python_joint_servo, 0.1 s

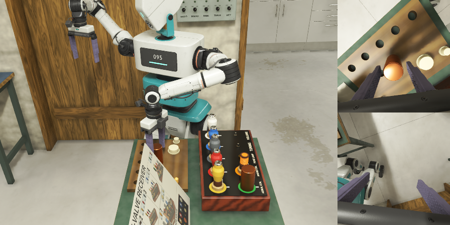R joints 24 126 10 118 -42 102 -151, 254 -359 1145, 0 0 -100, 0 -100 0, 128. L joints 107 36 -113 100 -78 75 145, 466 167 887, 0 0 -100, -100 8 0, 68. Torso joints 325. Base. Camera 1426 815 1724, -74 -45 -50, -49 87 -5
right.servo_j([0.411, 2.207, 0.177, 2.065, -0.733, 1.774, -2.638])
right.gripper.move(0.128)
left.servo_j([1.872, 0.628, -1.979, 1.747, -1.364, 1.311, 2.536])
left.gripper.move(0.068)
torso.move(0.325)
base.move(0.000, 0.000, 0.000)

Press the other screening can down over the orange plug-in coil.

left.servo_j([1.872, 0.628, -1.979, 1.745, -1.364, 1.310, 2.535])
